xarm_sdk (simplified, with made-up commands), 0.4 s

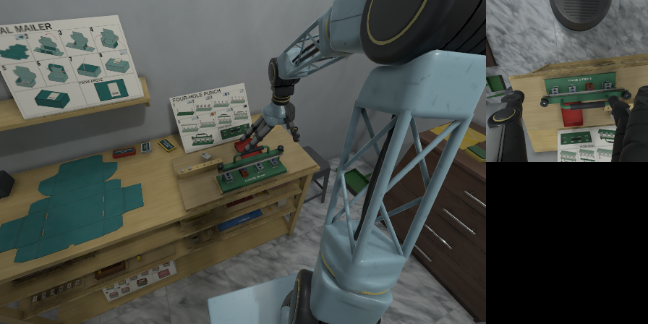R 629 -109 1077, 0 0 -100, 1 100 0, 152, tips 0 -93 176, 30 124 158, 0 90 178, -30 124 158. Camera 18 183 1635, 68 -18 -71, -25 -97 0
arm.set_servo_cartesian([629.2, -108.9, 1077.0, 180.0, 0.0, 179.5])
arm.set_gripper_position(850)
arm.move_thumb(0.0, -92.6, 176.0)
arm.move_index(30.3, 123.6, 158.1)
arm.move_middle(0.0, 90.1, 178.2)
arm.move_ring(-30.3, 123.6, 158.1)

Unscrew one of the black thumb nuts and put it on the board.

arm.set_servo_cartesian([643.8, -120.1, 1079.6, 179.9, 0.0, 155.8])
arm.set_gripper_position(729)
arm.move_thumb(0.0, -77.0, 175.9)
arm.move_index(30.3, 125.0, 157.1)
arm.move_middle(0.0, 74.4, 178.1)
arm.move_ring(-30.3, 125.0, 157.1)
